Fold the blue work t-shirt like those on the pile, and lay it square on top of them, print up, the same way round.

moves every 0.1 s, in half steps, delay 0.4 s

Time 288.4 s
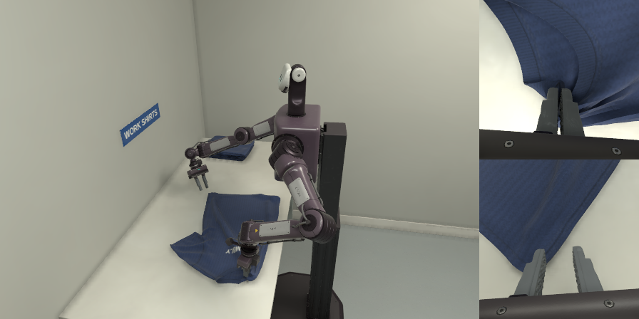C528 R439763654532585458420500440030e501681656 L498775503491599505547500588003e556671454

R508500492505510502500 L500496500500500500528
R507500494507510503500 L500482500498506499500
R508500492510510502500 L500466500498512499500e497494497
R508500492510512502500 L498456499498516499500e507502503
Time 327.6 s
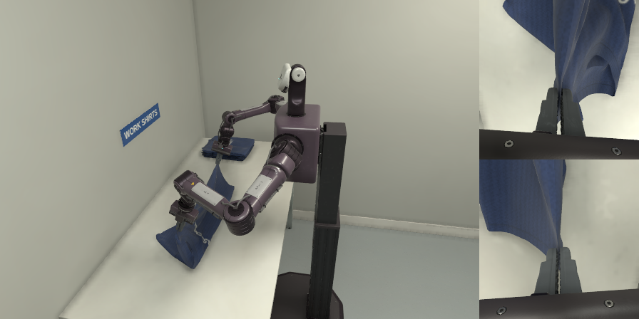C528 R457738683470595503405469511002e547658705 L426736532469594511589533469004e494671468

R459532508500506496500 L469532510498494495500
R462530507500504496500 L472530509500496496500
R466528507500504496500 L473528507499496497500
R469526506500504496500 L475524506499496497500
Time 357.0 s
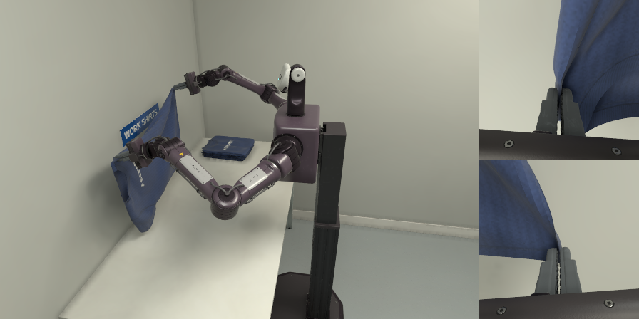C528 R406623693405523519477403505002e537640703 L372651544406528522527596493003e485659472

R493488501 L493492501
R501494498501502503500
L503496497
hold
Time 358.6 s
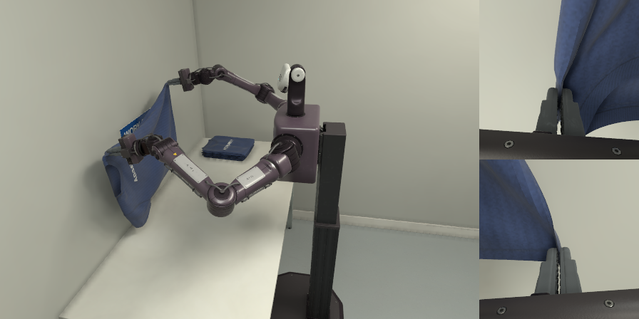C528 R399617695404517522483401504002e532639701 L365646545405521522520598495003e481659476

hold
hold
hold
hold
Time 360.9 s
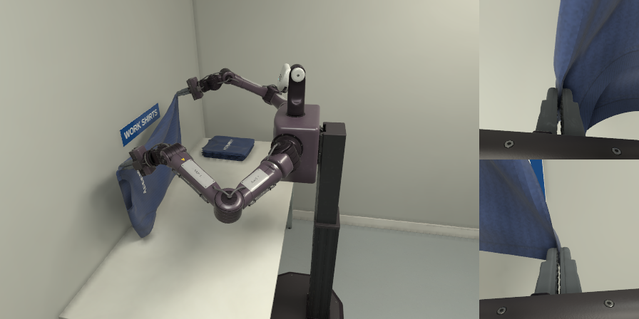C528 R412633693406530515470405505002e542643705 L377662543410536524535593491003e487661470

R553542489498492484500 L552544486493510482500e518486484
R553544489498492484500 L552544486493510482500
R553546489499492482500 L554544487493510482500
R553546489499492482500 L554546487493510482500
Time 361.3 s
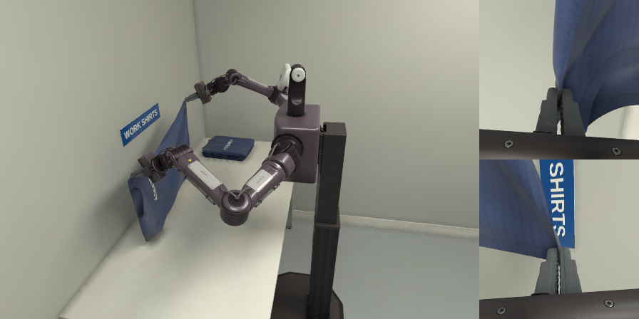C528 R422642691409540510460408504002e550644707 L388671540416547528545588484003e493659465

R553546489499492482500 L552546486493510482500
R553546489500492480500 L554546487492510483500
R553544489500492480500 L554544487491508485500
R551544488500492480500 L553546489489506484500
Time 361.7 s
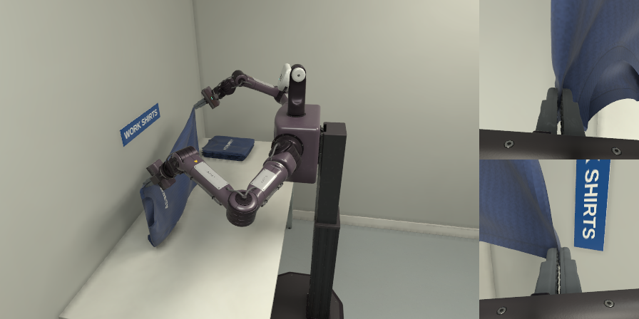C528 R434652688414551504449414502002e558644708 L400681537426560531555580476003e498657461

R551544488502494481500 L551546488490506483500
R551544490502494481500 L550544487492506483500
R551544490502494481500 L547544488491506485500
R549542489501494483500 L547542488491506485500
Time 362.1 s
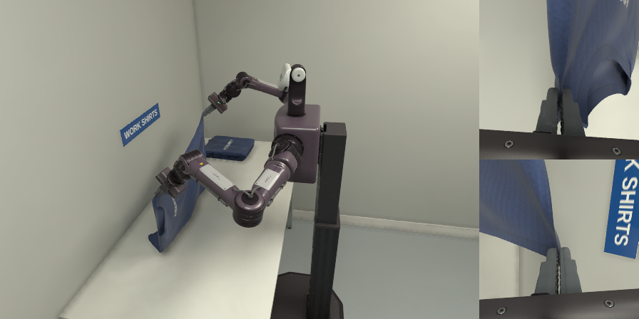C528 R445662686422563499437422499002e565644708 L411692535436570531562571468003e503655457

R546540490501494483500 L545540487492506488500
R544540489501494483500 L544540489492506488500
R543538491501494483500 L543538491492506488500
R541534492500494485500 L540534489492506488500
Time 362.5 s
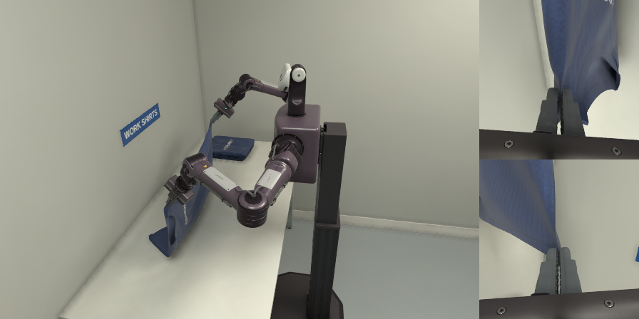C528 R456673684432573497427432494002e569644708 L421702532447579529569561460003e506654456

R538532493501496487500 L535532489494504489500
R535530491501496487500 L535530491494504489500
R532528492501496487500 L532528492495504491500
R529524493500496489500 L527526493495504491500
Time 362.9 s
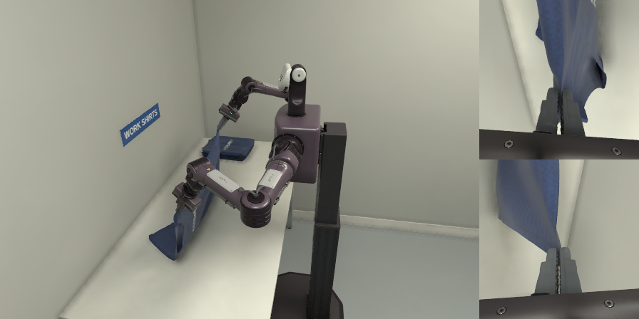C528 R465681682441581494420441491002e573645707 L431710530455585527572552454003e508653455

R527520494500496491500 L525522494494504493500
R521518496501498492500 L519516496496502494500
R514510498 L512508497
L505502498
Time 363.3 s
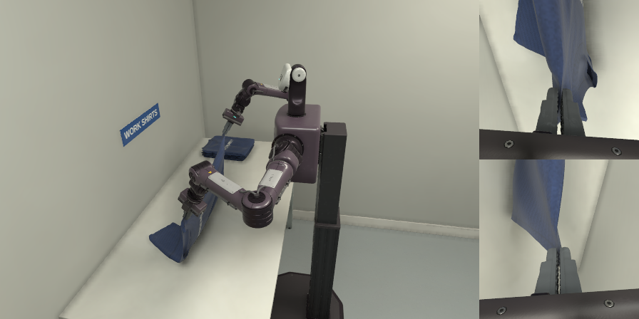C528 R472688680449586493415449488002e575645707 L437717528463590525574544450003e510653454

hold
hold
hold
hold
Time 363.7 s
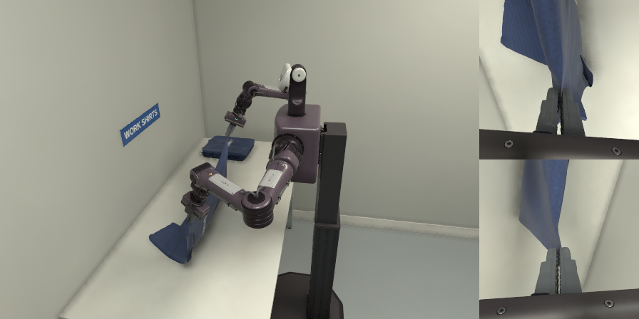C528 R475691679453588493413453486002e576645707 L440720528467591523575541448003e510654454

R502498501
hold
hold
hold
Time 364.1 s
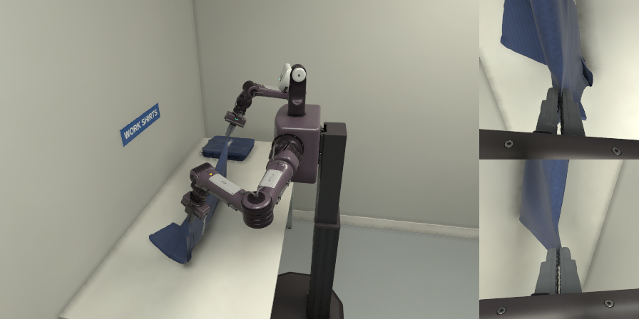C528 R475691679453588493413453486002e576645707 L440720528467591523575541448003e510654454

hold
hold
hold
hold
hold
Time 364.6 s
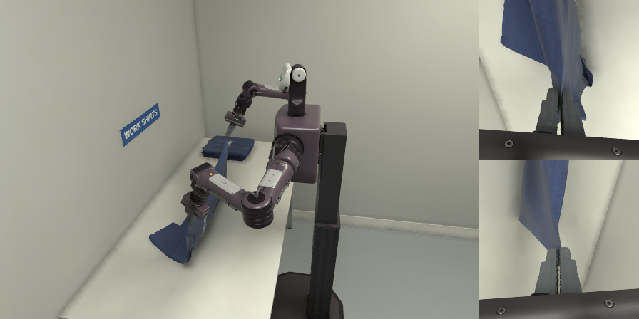C528 R475691679453588493413453486002e576645707 L440720528467591523575541448003e510654454

R513506501500500496500 L504498502
R523516503501500494500 L504498506498500499500
R530522507501500494500 L505498509
R534526507501502492500 L505498509500498500500
R541530507500502489500 L507498510
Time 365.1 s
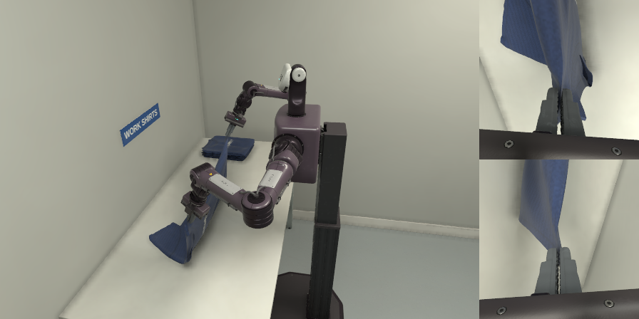C528 R475691679453588493413453486002e576645707 L440720528467591523575541448003e510654454

R543534506501502487500 L506500511498498499500
R546538505503502488500 L507500514
R549542504503502488500 L507500514499498497500
R551542503502502486500 L510500513
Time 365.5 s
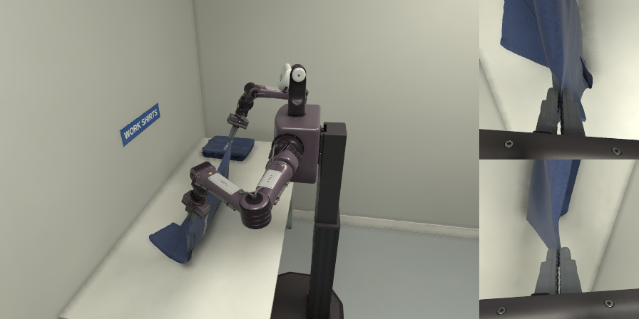C528 R481696681458591494410458487002e579644706 L441720530467592523575540448003e508655455

R554544502502502486500 L510500513500498500500
R556546501501504487500e518502493 L511502516500498500500
R558548497501506487500 L511502516499498497500
R556548497501508487500 L511500516499496497500
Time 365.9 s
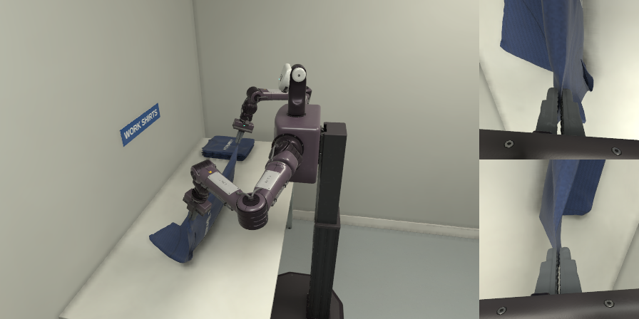C528 R490705682466594496407466487002e584644705 L442721533467592521577539449003e505657456

R557550495501508487500 L511502514
R557550495501508487500 L511504514500498500500
R558550493501508487500 L513504515498498499500
R557548490501508487500 L514502513498498499500e485502509
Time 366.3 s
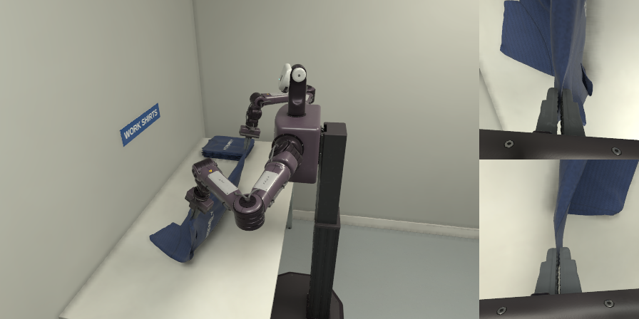C528 R502715682476597498404476490002e589643703 L444721536468592521578538450003e503659458

R555548489500508489500 L512502512500496500500e489496506
R553548489500508491500 L512504512e488494508
R550546487499508493500 L514504513499498497500
R548542486501508494500 L515502511
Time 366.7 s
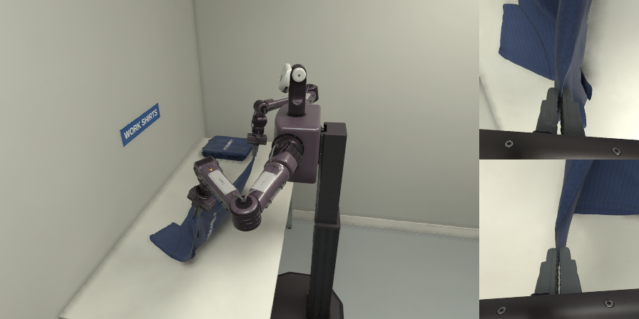C528 R514727681485599499401485496002e593641701 L446722540468593519579537451003e500661460

R545540487501508494500 L514504508e490498507
R542538488501508494500 L512504508500498500500e491494505
R539536487500508496500 L512502508e490494507
R534534487500506496500 L513502506499498497500e489494504
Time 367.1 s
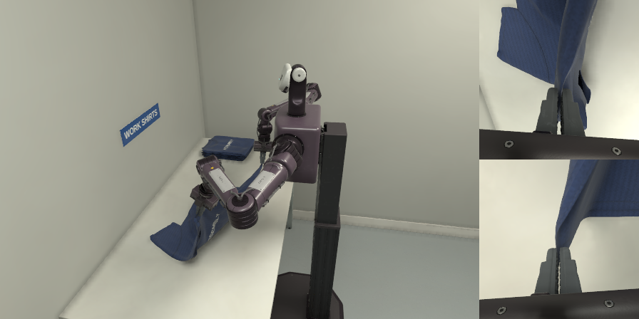C528 R526738679492600500400492502002e595639700 L448723543468593518580537453003e497660462

R532530488500506496500 L511502505
R526524490500504496500 L509502504500498500500
R519520491500504496500 L508502501500498500500
R502512495500504496500 Le497496503
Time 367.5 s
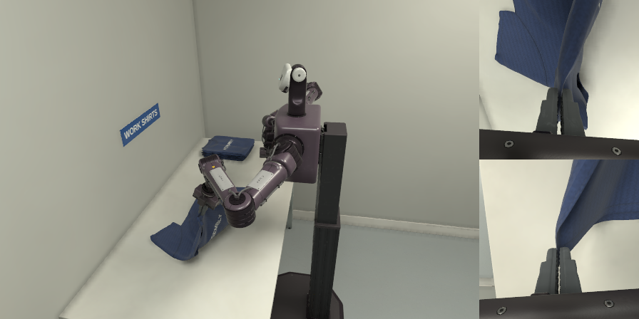C528 R534747676497600500400497508002e596638700 L451724545468593518581536454003e496659463

R484506497500504496500
R470504498499504493500
R463506499500504491500 L503500499
R459512499500506491500
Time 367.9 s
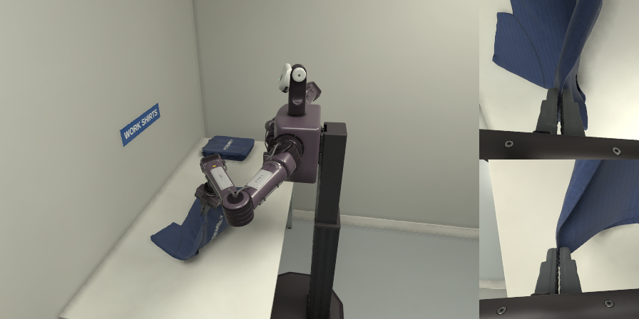C528 R540753674500600500401500512002e594639701 L453725546469593517582536455003e494659464

R455516498498506490500
R455518498499506488500
R453522497499506488500
R456528496499504488500
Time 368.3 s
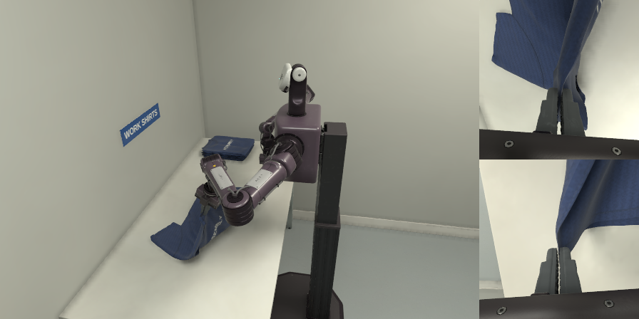C528 R534754674505600499401505515002e585644705 L453725546469594517582535455003e494659464

R458532497499504488500
R460532497498504490500e426528493
R464532497498504490500
R470530498498502490500
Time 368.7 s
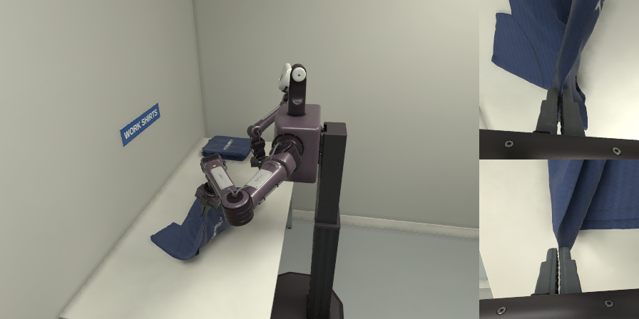C528 R524759673513599497403514519002e569652708 L453725546469594517582535455003e494659464

R475528498499500493500
R479524497500500496500
R486520498500500496500
R494512499499500497500
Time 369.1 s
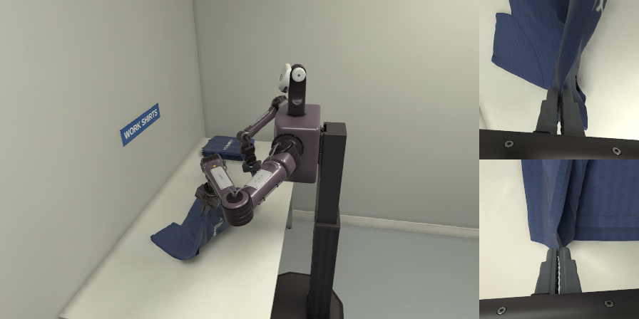C528 R514766673522598495405522522002e554659706 L453725546469593517582535455003e494659464

hold
hold
hold
hold
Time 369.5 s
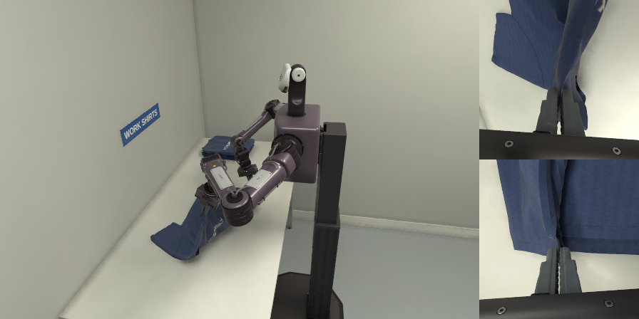C528 R509772673527596494406527522002e545663704 L453725546469593517582535455003e494659464

R500498500 L506506492
R499500502 L509514484499498497500
R500500500 L511520481499496497500
R501500498 L512522477499496497500
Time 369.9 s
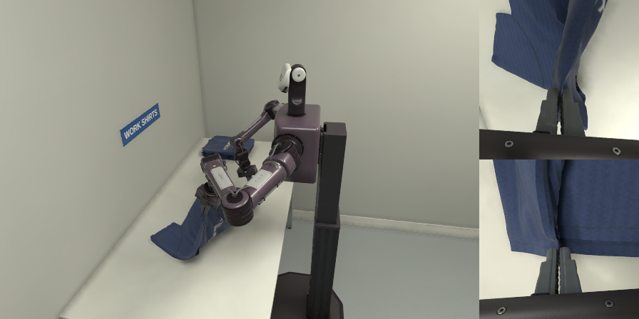C528 R509773673527596494406527522002e545664704 L453725546469593517582536455003e494659464

R498500499 L516526474497498497500
R497500501501500498500 L519528473498498495500
R498502499 L521532472498496495500
R498502499 L524534471498494495500
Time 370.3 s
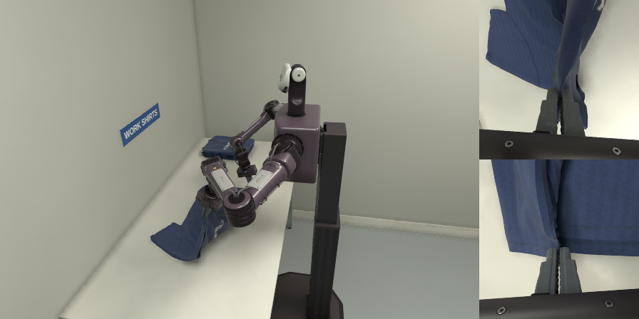C528 R509773673527596494406527522002e544664704 L454728543470594516583534456003e497659462

R497502501498500499500 L526536470497494497500
R497500501 L528536471497496497500
R498500499 L530538472498496495500
R498500499 L532540473499494497500
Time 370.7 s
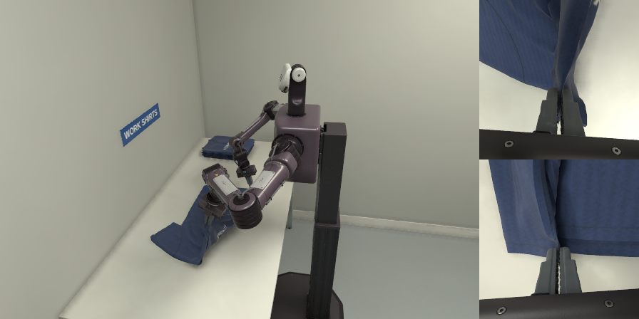C528 R508773673528596494407528522002e543664703 L458734538473595514585531457003e501658459

R497502501 L534540473499492497500
R497502501501500498500 L536540472499492497500
R497502501 L537538475499492497500
L539538476501492498500
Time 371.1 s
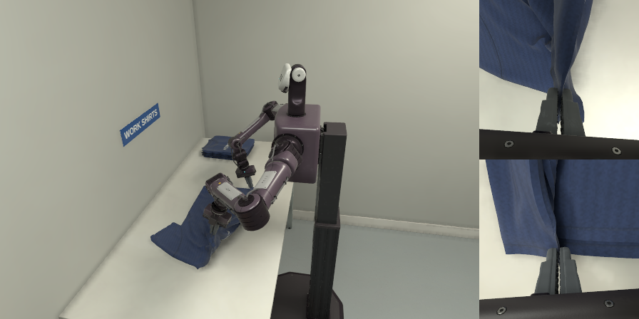C528 R507774673528596493407529521002e542665703 L463743532475596511587527460003e506658456

R497500501 L539538476501492498500
R497502501 L538538478498492499500
R497502501 L538538480499492502500
R497502501 L536538483503494503500
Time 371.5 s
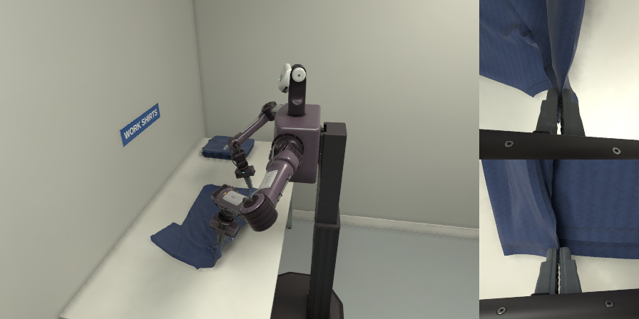C528 R506774673529596494407529521002e541665702 L471752526477597509590525465003e511656454

R498500499499500497500 L533536484502494505500
R498500499 L531532483501494507500
R497502501 L529530484501494507500
R497502501 L528528486501494507500
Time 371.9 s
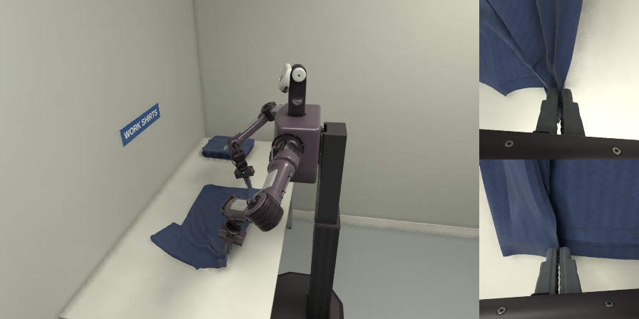C528 R505775674529596494407529521002e540666702 L479761521476597507592525470003e515655452

L527526488502494505500
R500500500 L525522489502496505500
R500500500 L521520492502496505500
R500500500 L516516494
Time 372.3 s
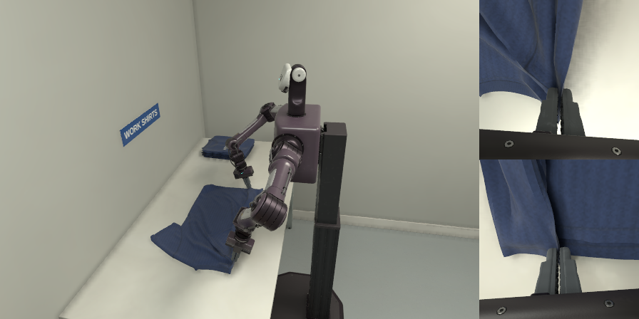C528 R504775674530595493407531521002e539666701 L485768518472596507592529474003e518654451

L511508496
hold
hold
hold
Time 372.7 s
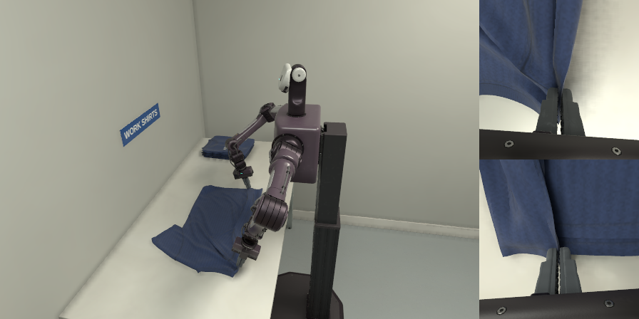C528 R504776674530595493407531521002e538666701 L490773516468594507592533478003e519655451

R502500501 L505500498501498503500
L508502497
R504500500 L512502497500500504500
L514502498500500504500
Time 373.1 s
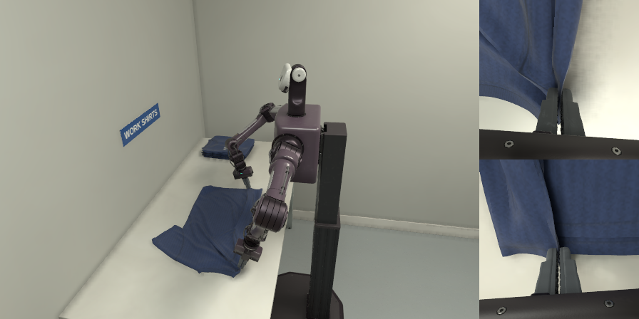C528 R504776674530595493407531521002e538666701 L492775515467594507592533478003e519656451

R504500500 L515504496500500504500
R504502500 L515504496500500504500
L515504496502500505500
L513502495
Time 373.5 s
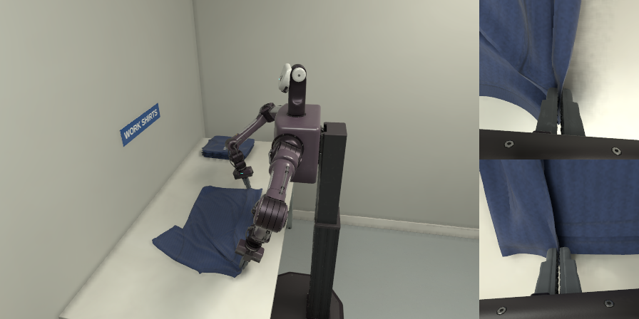C528 R504776674530595493407531521002e538667701 L493775515465593508591536479003e519656451

R504500500 L513502495501500503500
L511502496500500504500
hold
hold
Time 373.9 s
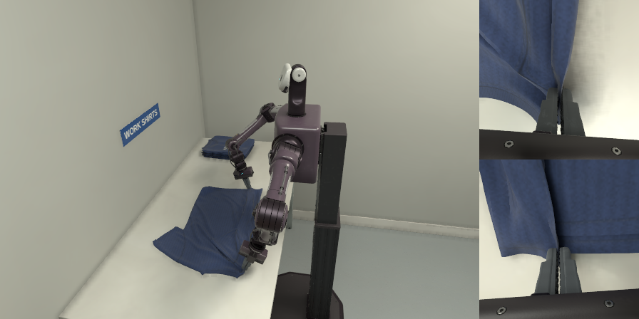C528 R504776674530595493407531521002e538667701 L496776514462592509590539479003e520657451

hold
hold
R502500501500500500518 L503500499500500500520
hold
